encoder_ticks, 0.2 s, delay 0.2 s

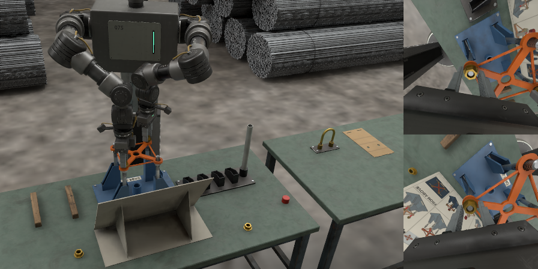R joints 99 -5 -128 87 -52 11 -85, 507 -18 241, 0 0 -100, -100 4 0, 34. L joints 92 1 -117 126 -67 -14 104, 327 61 242, 0 0 -100, 95 -32 0, 34. Torso joints 915. Base. Camera 1850 148 1230, -84 8 -54, 5 100 7
3176,1990,592,3037,1459,2175,1082,34,3099,2056,722,3487,1290,1894,3230,34,915,0,0,2048

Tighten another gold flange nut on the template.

3184,1984,575,3039,1477,2180,501,0,3085,2064,738,3484,1269,1896,3815,0,915,0,0,2048
